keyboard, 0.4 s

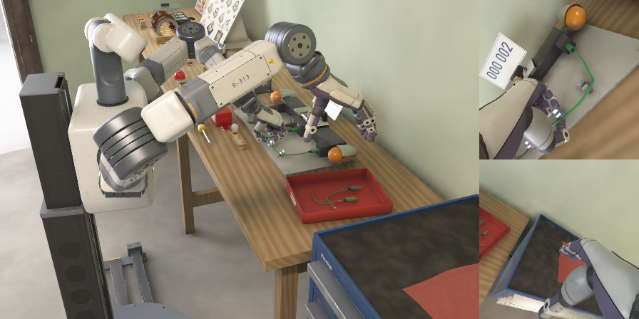R 183 482 922, 0 100 0, 99 0 17, 96, tips 15 -12 123, 21 106 124, 4 106 125, -13 107 122, -28 104 102. L 85 818 1516, -4 98 21, -98 0 -20, 7, tips 17 -31 106, 18 -63 108, 6 -44 74, -10 -40 66, -21 -39 60. Base. Camera 839, -1 50 86, 100 2 0

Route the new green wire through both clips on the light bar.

L> a4 f23 s1
